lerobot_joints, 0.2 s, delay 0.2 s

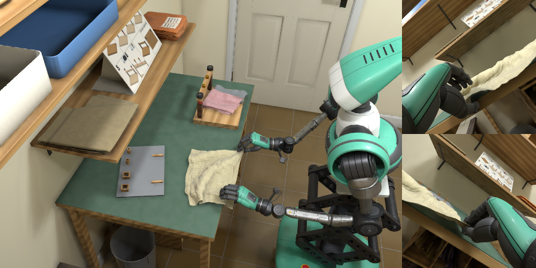R joints 13 40 -53 119 -66 -50 93, 488 -75 32, 78 12 -62, 61 8 79, 0, tips 16 40 125, 23 49 125, 4 47 126, -12 47 122, -28 49 109. L joints -17 1 3 116 -61 11 63, 496 196 20, 83 -10 -55, -55 8 -83, 40, tips 15 -19 124, 21 -74 125, 4 -75 125, -12 -74 121, -28 -76 109. Torso joints 197. Base. Camera 360 1199 1286, 18 -72 -67, -97 -25 0
{"right_j1.pos": 12.9, "right_j2.pos": 40.0, "right_j3.pos": -52.7, "right_j4.pos": 119.3, "right_j5.pos": -66.1, "right_j6.pos": -49.7, "right_j7.pos": 93.2, "right_grip.pos": 0, "right_thumb_x.pos": 15.6, "right_thumb_y.pos": 39.7, "right_thumb_z.pos": 124.8, "right_index_x.pos": 23.1, "right_index_y.pos": 49.4, "right_index_z.pos": 125.4, "right_middle_x.pos": 4.5, "right_middle_y.pos": 47.2, "right_middle_z.pos": 125.6, "right_ring_x.pos": -12.1, "right_ring_y.pos": 46.6, "right_ring_z.pos": 121.9, "right_little_x.pos": -27.9, "right_little_y.pos": 49.1, "right_little_z.pos": 109.4, "left_j1.pos": -17.1, "left_j2.pos": 0.6, "left_j3.pos": 2.7, "left_j4.pos": 116.2, "left_j5.pos": -61.3, "left_j6.pos": 10.6, "left_j7.pos": 62.7, "left_grip.pos": 42, "left_thumb_x.pos": 15.0, "left_thumb_y.pos": -19.2, "left_thumb_z.pos": 124.4, "left_index_x.pos": 20.8, "left_index_y.pos": -73.9, "left_index_z.pos": 125.4, "left_middle_x.pos": 4.0, "left_middle_y.pos": -74.5, "left_middle_z.pos": 125.4, "left_ring_x.pos": -12.1, "left_ring_y.pos": -74.3, "left_ring_z.pos": 121.4, "left_little_x.pos": -27.7, "left_little_y.pos": -76.4, "left_little_z.pos": 109.3, "t1.pos": 197.0, "forward.pos": 0.0, "left.pos": 0.0, "turn_left.pos": 0.0}

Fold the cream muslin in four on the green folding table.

{"right_j1.pos": 12.8, "right_j2.pos": 40.1, "right_j3.pos": -52.7, "right_j4.pos": 119.4, "right_j5.pos": -66.2, "right_j6.pos": -49.8, "right_j7.pos": 93.3, "right_grip.pos": 0, "right_thumb_x.pos": 16.9, "right_thumb_y.pos": 61.5, "right_thumb_z.pos": 115.9, "right_index_x.pos": 19.9, "right_index_y.pos": 37.8, "right_index_z.pos": 120.6, "right_middle_x.pos": 4.7, "right_middle_y.pos": 41.6, "right_middle_z.pos": 122.3, "right_ring_x.pos": -12.1, "right_ring_y.pos": 47.3, "right_ring_z.pos": 121.9, "right_little_x.pos": -27.8, "right_little_y.pos": 49.1, "right_little_z.pos": 109.4, "left_j1.pos": -16.8, "left_j2.pos": 2.6, "left_j3.pos": 4.3, "left_j4.pos": 115.7, "left_j5.pos": -60.0, "left_j6.pos": 11.1, "left_j7.pos": 63.9, "left_grip.pos": 42, "left_thumb_x.pos": 15.2, "left_thumb_y.pos": -19.3, "left_thumb_z.pos": 124.4, "left_index_x.pos": 20.7, "left_index_y.pos": -73.9, "left_index_z.pos": 125.5, "left_middle_x.pos": 4.0, "left_middle_y.pos": -75.0, "left_middle_z.pos": 124.8, "left_ring_x.pos": -12.9, "left_ring_y.pos": -74.1, "left_ring_z.pos": 122.0, "left_little_x.pos": -28.0, "left_little_y.pos": -76.5, "left_little_z.pos": 109.0, "t1.pos": 197.0, "forward.pos": 0.0, "left.pos": 0.1, "turn_left.pos": 0.0}
